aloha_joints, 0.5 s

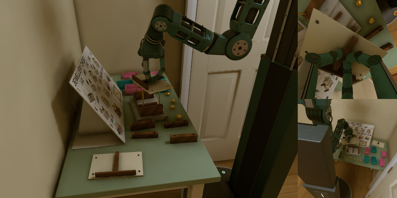R joints 9 5 112 -35 -96 -127, 412 -113 994, -1 1 -100, -31 95 1, 4, tips 0 -19 152, 6 3 148, -5 3 151. Torso joints 838. Base. Camera 592 627 1331, -19 -85 -49, -97 23 -1
[0.156, 0.092, 1.958, -0.603, -1.674, -2.223, 0.03, 0.000, -0.019, 0.152, 0.006, 0.003, 0.148, -0.005, 0.003, 0.151, 0.838, 0.000, 0.000, 0.000]

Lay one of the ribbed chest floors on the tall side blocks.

[0.327, 0.171, 1.776, -0.642, -1.642, -2.092, 0.23, 0.000, 0.015, 0.130, -0.024, -0.014, 0.120, 0.026, -0.018, 0.119, 0.838, 0.000, 0.000, -0.001]
